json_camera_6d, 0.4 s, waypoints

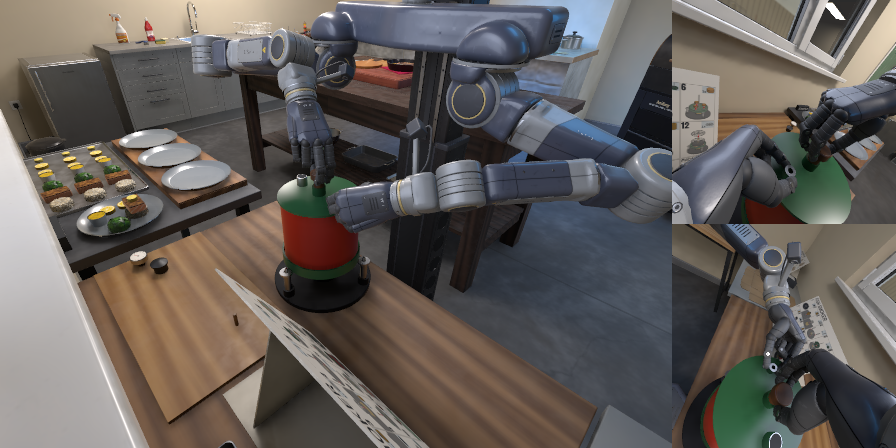R -33 -100 693, 0 83 56, 31 53 -79, 24, tips 10 27 124, 26 65 125, 6 67 125, -10 41 57, -22 41 52. L 3 -45 672, -39 -2 92, 89 -26 37, 6, tips 16 -30 124, 16 -57 126, 7 -45 63, -10 -43 56, -22 -42 51. Base. Camera 582, 0 -83 -56
{"right": {"position": [-0.033, -0.100, 0.693], "rotation": [0.950, -0.176, 0.257, 0.312, 0.530, -0.789], "gripper": 0.024, "thumb": [0.010, 0.027, 0.124], "index": [0.026, 0.065, 0.125], "middle": [0.006, 0.067, 0.125], "ring": [-0.010, 0.041, 0.057], "little": [-0.022, 0.041, 0.052]}, "left": {"position": [0.003, -0.045, 0.672], "rotation": [-0.229, -0.966, -0.118, 0.892, -0.257, 0.373], "gripper": 0.006, "thumb": [0.016, -0.030, 0.124], "index": [0.016, -0.057, 0.126], "middle": [0.007, -0.045, 0.063], "ring": [-0.010, -0.043, 0.056], "little": [-0.022, -0.042, 0.051]}, "base": [0.000, 0.000, 0.000]}

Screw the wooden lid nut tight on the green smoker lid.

{"right": {"position": [-0.034, -0.099, 0.692], "rotation": [0.991, -0.077, 0.108, 0.133, 0.554, -0.822], "gripper": 0.009, "thumb": [0.024, 0.061, 0.110], "index": [0.022, 0.050, 0.120], "middle": [0.006, 0.049, 0.118], "ring": [-0.010, 0.043, 0.056], "little": [-0.021, 0.041, 0.051]}, "left": {"position": [0.002, -0.044, 0.673], "rotation": [-0.230, -0.966, -0.116, 0.892, -0.257, 0.373], "gripper": 0.000, "thumb": [0.015, -0.046, 0.119], "index": [0.018, -0.043, 0.120], "middle": [0.007, -0.046, 0.063], "ring": [-0.010, -0.043, 0.056], "little": [-0.021, -0.042, 0.051]}, "base": [0.000, 0.000, 0.000]}
